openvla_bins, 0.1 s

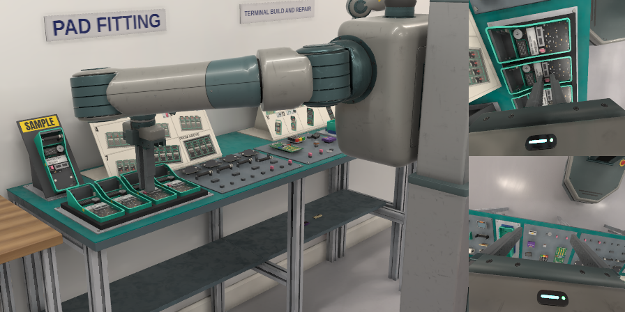R 382 -209 1862, 1 96 29, -72 22 -66, 128. L -231 78 1551, 1 95 30, 68 21 -70, 17. Base. Camera 572, -1 -95 -30

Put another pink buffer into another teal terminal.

128 128 128 128 128 128 255 139 124 134 128 128 128 34 128 128 128
